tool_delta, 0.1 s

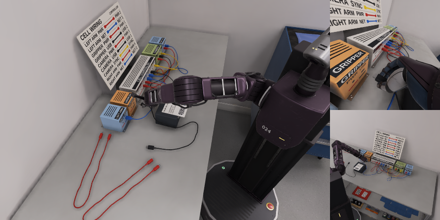R -107 778 762, -38 92 11, 28 0 96, 12, tips 14 25 105, 20 51 105, 5 50 105, -9 36 47, -18 35 42. Base. Camera 831, 0 73 68, 100 0 0

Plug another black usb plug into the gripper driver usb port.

R500500500500500500488t499515496i499493498m500492497r500500500l500500500 B500500500
